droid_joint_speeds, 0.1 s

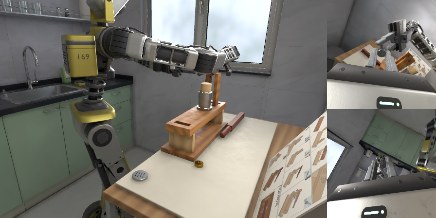R joints 76 36 -71 64 -47 79 56, 531 -96 259, -16 85 -50, -63 -48 -61, 25. L joints 74 32 -97 110 -24 -30 125, 506 -69 260, 65 -76 -9, -67 -62 42, 23. Torso joints 453. Camera -236 -976 421, 49 81 -31, 86 -52 1

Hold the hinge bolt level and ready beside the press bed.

[0.06, 0.05, 0.03, -0.09, 0.03, 0.14, -0.03, 0.77, 0.00, 0.00, 0.00, 0.00, 0.00, 0.00, 0.00, 1.00, 0.000]
